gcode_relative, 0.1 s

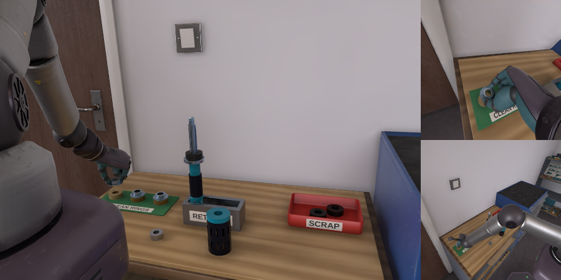R 660 290 76, 24 29 -93, 76 -65 0, 14, tips 16 26 124, 15 66 126, 6 45 63, -10 43 56, -22 42 51. Base. Camera -117 -279 466, 90 31 -30, 31 -95 -5

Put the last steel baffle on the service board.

G91 G1 X-0.8 Y0.2 Z-5.8 A0.0 B0.0 C0.0 S0.0
